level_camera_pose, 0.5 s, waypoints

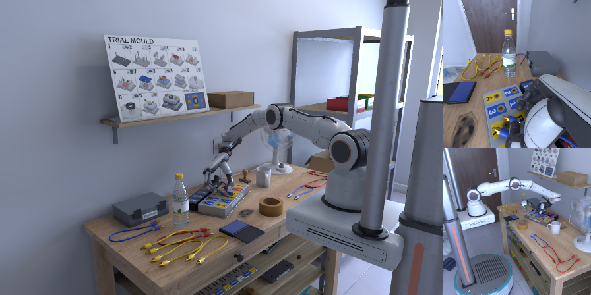R 0 582 1425, 27 85 -46, -90 5 -44, 13, tips 24 42 155, 25 92 157, 8 61 106, -14 57 94, -30 55 84. Base. Camera 641, 0 25 97, 100 0 0
R500645606527585454410505456013t500500500i500500500m500500500r500500500l500500500 B500500500

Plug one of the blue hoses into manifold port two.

R501651605527585455410505456013r500500499
